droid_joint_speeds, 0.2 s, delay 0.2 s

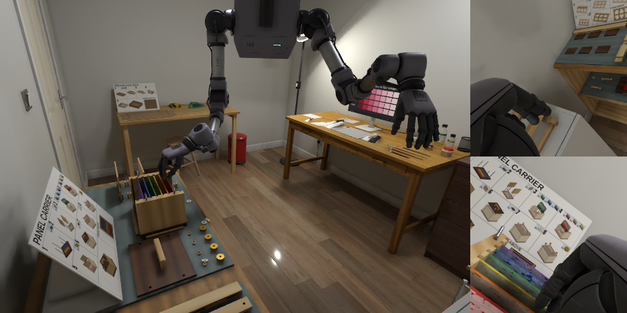R joints -1 -2 69 -67 -48 93, 470 -356 187, 22 -26 -94, 55 -77 34, 3, tips 14 39 124, 21 57 126, 5 56 125, -12 43 56, -28 41 51. L joints 26 26 93 25 -82 1, 592 425 435, 0 0 -100, -100 0 0, 96, tips 15 12 123, 26 -105 124, 5 -106 125, -16 -106 122, -40 -102 103. Torso joints 789. Base. Camera 1364 -2 669, -92 -8 -39, -10 99 2

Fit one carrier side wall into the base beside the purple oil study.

[-0.20, 0.53, 0.24, 0.82, 0.05, -0.29, 0.88, 0.000, -0.006, 0.000, 0.000, 0.003, -0.005, 0.000, 0.005, 0.000, 0.001, -0.004, 0.017, 0.001, -0.002, 0.012, 0.01, 0.00, -0.01, 0.00, 0.00, 0.00, 0.00, 0.000, 0.000, 0.000, 0.000, 0.000, 0.000, 0.000, 0.000, 0.000, 0.000, 0.000, 0.000, 0.000, 0.000, 0.000, 0.000, 0.000, 0.000, 0.00]
